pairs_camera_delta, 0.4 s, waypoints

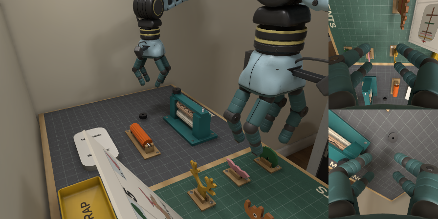R -39 -94 789, 2 89 46, -93 -15 33, 34, tips 19 -25 131, 19 25 131, -19 25 131, -19 -24 131. L 153 40 382, 4 89 46, -89 24 -39, 40, tips 19 28 131, 19 -28 131, -19 -28 131, -19 28 131. Base. Camera 411, -3 -89 -46

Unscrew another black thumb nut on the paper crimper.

R: position x=+89 y=-4 z=-22 rotation rx=+1.7 ry=+55.8 rz=+28.4 grip=-1 thumb thumb_x=+0 thumb_y=-1 thumb_z=+0 index index_x=+0 index_y=+0 index_z=+0 middle middle_x=+0 middle_y=-1 middle_z=+0 ring ring_x=+0 ring_y=+0 ring_z=+0 | L: position x=+0 y=+0 z=+0 thumb thumb_x=+0 thumb_y=+0 thumb_z=+0 index index_x=+0 index_y=+0 index_z=+0 middle middle_x=+0 middle_y=+0 middle_z=+0 ring ring_x=+0 ring_y=+0 ring_z=+0 | base forward=+0 left=+0 turn_left=+0.0
